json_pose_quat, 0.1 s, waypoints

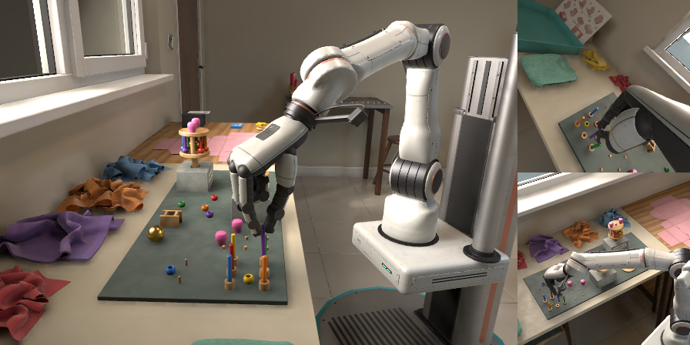R 582 302 107, 0 0 -100, 98 19 0, 0, tips 21 55 176, 24 79 178, 9 63 91, -14 58 81, -31 59 73. Base. Camera 745 937 410, -23 -93 -30, -97 23 1
{"arm": {"position": [0.582, 0.302, 0.107], "rotation": [0.001, 0.638, 0.770, 0.000], "gripper": 0.000, "thumb": [0.021, 0.055, 0.176], "index": [0.024, 0.079, 0.178], "middle": [0.009, 0.063, 0.091], "ring": [-0.014, 0.058, 0.081], "little": [-0.031, 0.059, 0.073]}, "base": [0.000, 0.000, 0.000]}

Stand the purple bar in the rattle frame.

{"arm": {"position": [0.578, 0.245, 0.152], "rotation": [-0.003, 0.605, 0.796, 0.001], "thumb": [0.022, 0.064, 0.174], "index": [0.024, 0.070, 0.175], "middle": [0.009, 0.063, 0.090], "ring": [-0.014, 0.060, 0.079], "little": [-0.030, 0.059, 0.073]}}
